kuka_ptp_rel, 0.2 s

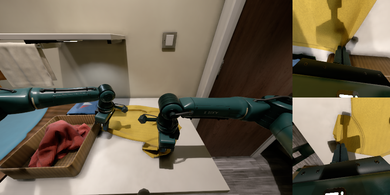R joints 88 31 -87 121 -91 92 5, 348 -73 48, 1 1 -100, 100 -10 1, 2. L joints 99 37 -106 97 90 -89 -38, 477 202 27, 0 22 -98, -99 13 3, 2. Torso joints 255. Base. Head -1 31. Camera 119 -2 426, 85 -2 -52, -2 -100 0

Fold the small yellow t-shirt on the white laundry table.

R: PTP_REL {A1 1.29, A2 -0.03, A3 0.55, A4 -1.34, A5 1.23, A6 0.44, A7 -1.24}
R: GRIP(0.6)
L: PTP_REL {A1 -0.25, A2 -0.60, A3 0.18, A4 -1.41, A5 0.79, A6 -0.52, A7 -0.60}
L: GRIP(0.0)
SET_torso({t1 5.1})
